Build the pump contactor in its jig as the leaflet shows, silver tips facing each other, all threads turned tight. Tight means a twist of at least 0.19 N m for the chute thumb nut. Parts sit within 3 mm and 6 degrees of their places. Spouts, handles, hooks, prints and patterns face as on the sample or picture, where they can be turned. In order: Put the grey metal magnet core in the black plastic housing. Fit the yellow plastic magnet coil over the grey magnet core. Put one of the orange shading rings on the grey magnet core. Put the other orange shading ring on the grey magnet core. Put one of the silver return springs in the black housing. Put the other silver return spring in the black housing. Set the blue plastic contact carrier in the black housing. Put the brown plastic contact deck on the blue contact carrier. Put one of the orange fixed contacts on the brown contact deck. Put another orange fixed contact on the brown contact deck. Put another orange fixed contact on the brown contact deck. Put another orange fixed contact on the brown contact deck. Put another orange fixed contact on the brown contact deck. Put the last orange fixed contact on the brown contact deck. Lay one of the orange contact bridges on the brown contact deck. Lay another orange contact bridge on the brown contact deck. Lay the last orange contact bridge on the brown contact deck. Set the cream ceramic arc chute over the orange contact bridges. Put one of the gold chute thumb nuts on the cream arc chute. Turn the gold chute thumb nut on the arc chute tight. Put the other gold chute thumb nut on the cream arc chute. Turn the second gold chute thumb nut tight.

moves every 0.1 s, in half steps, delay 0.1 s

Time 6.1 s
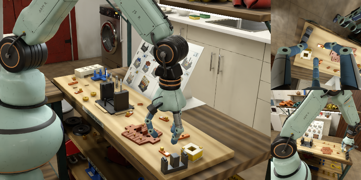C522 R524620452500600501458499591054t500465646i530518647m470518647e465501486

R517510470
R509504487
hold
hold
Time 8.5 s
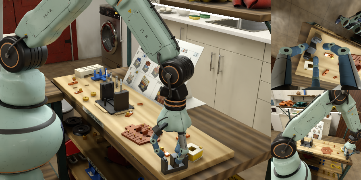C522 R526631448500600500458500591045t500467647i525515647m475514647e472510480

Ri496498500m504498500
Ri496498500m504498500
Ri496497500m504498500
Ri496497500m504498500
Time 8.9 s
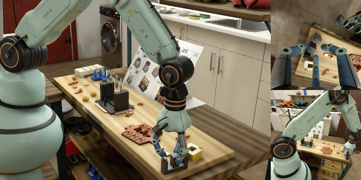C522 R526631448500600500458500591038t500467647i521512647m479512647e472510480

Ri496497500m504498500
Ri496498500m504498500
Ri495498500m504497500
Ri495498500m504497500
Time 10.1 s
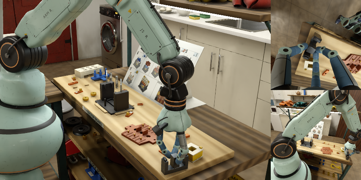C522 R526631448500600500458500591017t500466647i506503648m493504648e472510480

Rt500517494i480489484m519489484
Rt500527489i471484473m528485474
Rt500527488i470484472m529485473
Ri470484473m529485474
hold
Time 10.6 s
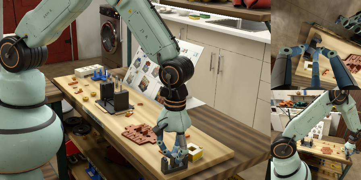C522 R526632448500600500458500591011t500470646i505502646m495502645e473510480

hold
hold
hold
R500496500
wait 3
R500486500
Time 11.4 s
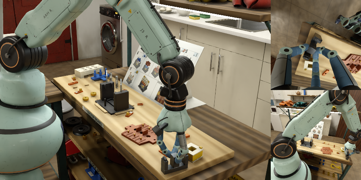C522 R526632448500600500458500591011t500470645i505502646m495502645e472510480

R499472502500502500500
R493454515500506500500
R486442533500514500500
R474442562500524500500
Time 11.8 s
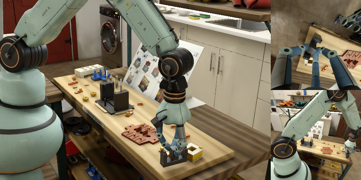C522 R525625450500600500461500592011t500470645i505502646m495502645e470507482

R465452584500532500500
R460460598500536500500
R459464600502536501500
R459464600502536501500
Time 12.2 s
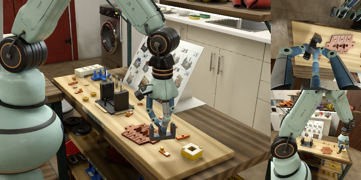C522 R518615468500600500485500599011t500470645i505502646m495502645e460496493

R459464600502538501500
R458464602502538501500
R459466600500538500500
R459466600500538500500
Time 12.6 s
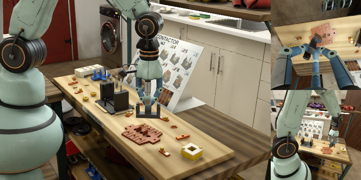C522 R508608490500600500513500599011t500470645i505502646m495502645e448488504

R458464602502538501500
R459464600502536501500
R460464603502538501500
R460466603502538501500
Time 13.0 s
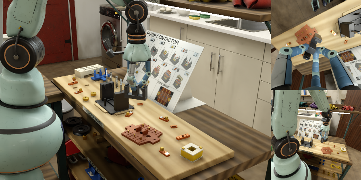C522 R499601511500600499540501592011t500470645i505502646m495502645e434483511

R460466603502538501500
R459464600503538502500
R458464602503538502500
R458466602502538501500
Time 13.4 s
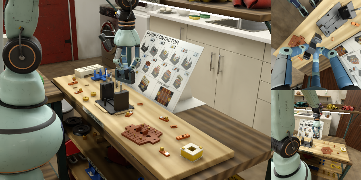C522 R490593533500600500565500576011t500470645i505502646m495502645e424480513

R461476601502536501500
R466510590502532501500
R473548571502526501500
R485570542502516501500
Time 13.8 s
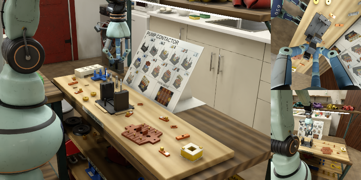C522 R482593553500600500582500557011t500470645i505502646m495502645e422480514

R494574517502506501500
R498558503
R500534500
R500512500
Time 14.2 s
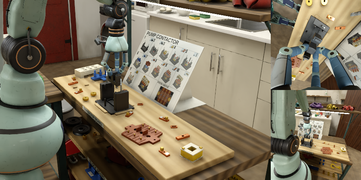C522 R480607556500600500585500553011t500470645i505502646m495502645e430483520

R500502500
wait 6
R500498500
R500500500
hold
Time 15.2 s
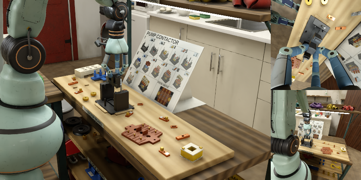C522 R480608556500600500584500554011t500470645i505502646m495502645e431483521

hold
hold
R496506502
R493518503
R494536501
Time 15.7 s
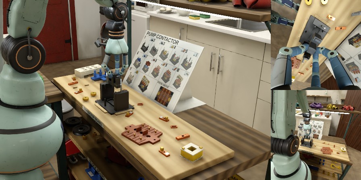C522 R480609557500600500584500554011t500470645i505502646m495502645e432483521

R497550501
R500556500
R500554500
R498542499
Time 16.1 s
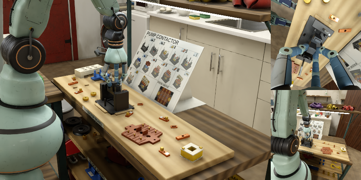C522 R479619557500600500584500554011t500470645i505502646m495502645e439487526

R498526499
R498512499
hold
hold
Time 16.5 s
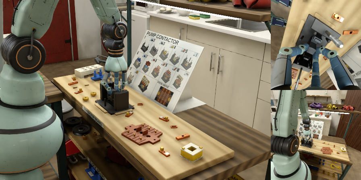C522 R479626557500600500584500554011t500470645i505502646m495502645e444489530

hold
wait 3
R502502501499500502500
R503506502498498503500
R502508501
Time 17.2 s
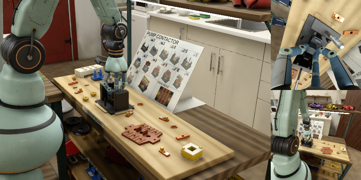C522 R479627557499600500584501554011t500470645i505502646m495502645e444490530

R500508500
R500508500
R500506500
R500504500
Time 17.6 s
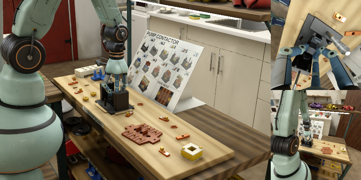C522 R480629557498600500584502554011t500470645i505502646m495502645e446491531

hold
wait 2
R500498500t500513496i484491489m516491489
Rt500499500i499500500m501500500
Rt500498500i502501500m498501500
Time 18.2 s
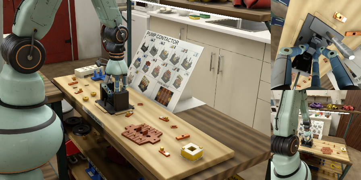C522 R480630557498600500584502554012t500470646i505502646m494502646e447492532

Rt500497500i503502500m497502500
Rt500491500i513508500m487508500
Rt500484500i523513500m478513500
Rt500488500i521512500
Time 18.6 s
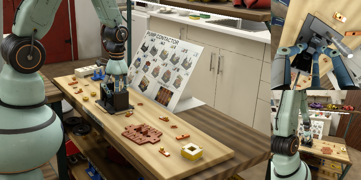C522 R480629557498600500584502554028t500462646i512507646m487507646e447491532

Rt500498500m487508500
Rt500506500i506504500
Rt500509500
Rt500509500
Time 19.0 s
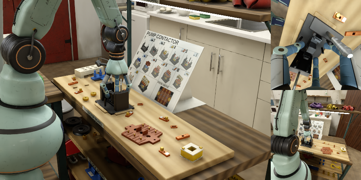C522 R480629557498600499584502554057t500458646i530517646m471517646e447491532

hold
hold
hold
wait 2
R500488500
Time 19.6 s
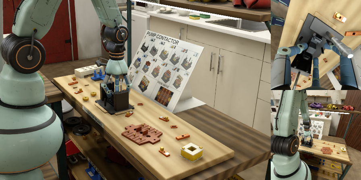C522 R480629557498600499584502554053t500465646i530517646m470517646e447491532

R500474500
R498460499
R500446500
R500426500
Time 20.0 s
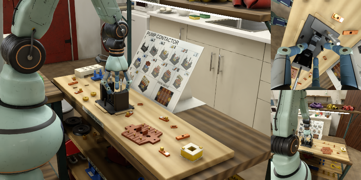C522 R479624557498600500584502554053t500465646i530517646m470517646e443489529

R502410497
R514406483
R529414462500496500500
R547452438500494500500
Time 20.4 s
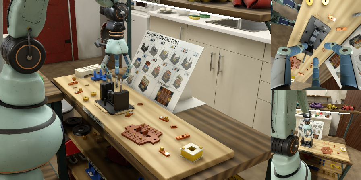C522 R481606555499600500584501554053t500465646i530517646m470517646e431483520

R560494418500492500500
R566518409498492499500
R567528407498492499500
R567532407498492499500
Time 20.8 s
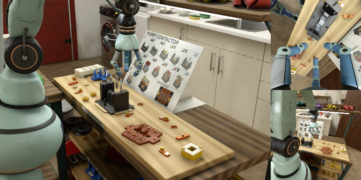C522 R493601539498600500581501559053t500465646i530517646m470517646e432482516

R568534406498492499500
R567532407498492499500
R567532407498492499500
R567534407497490498500
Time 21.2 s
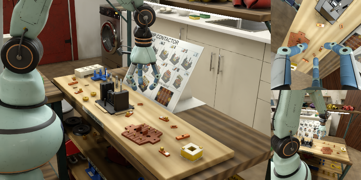C522 R507608520498600501577501564053t500465646i530517646m470517646e444487514

R564534408497490498500
R564532408499492497500
R567532407499492497500
R567534407498492499500
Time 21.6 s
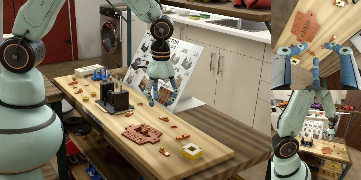C522 R521614500499600501573500569053t500465646i530517646m470517646e458494507

R567534407498492499500
R567534407499492497500
R566534409499492497500
R558530418498492499500
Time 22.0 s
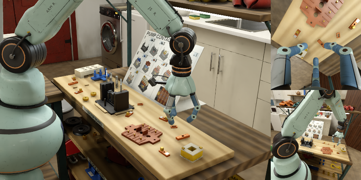C522 R536621480499600501568500573053t500465646i530517646m470517646e471504497

R548524433498494499500
R533518452497496498500
R521512471
R509506487
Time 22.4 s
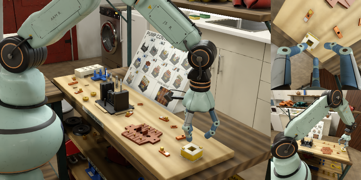C522 R547626466499600500565500576053t500465646i530517646m470517646e479514489

R502502497501500498500
hold
R500500500
Rt500488500i499500500m507496500
